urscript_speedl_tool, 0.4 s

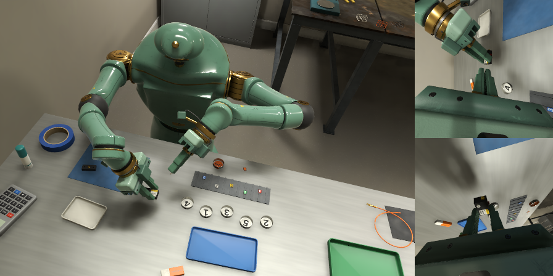R -78 827 532, 50 87 -2, 21 -10 97, 24. L -19 770 579, -59 60 -54, 33 79 53, 2. Camera 908, 8 73 68, 99 -10 0

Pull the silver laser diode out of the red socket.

speedl(in_tool([0.041, -0.005, 0.077, 0.01, 0.09, -0.41]), a=5) # right
rq_move(222) # right
speedl(in_tool([-0.024, 0.014, -0.005, -0.18, 0.12, -0.48]), a=5) # left
rq_move(255) # left
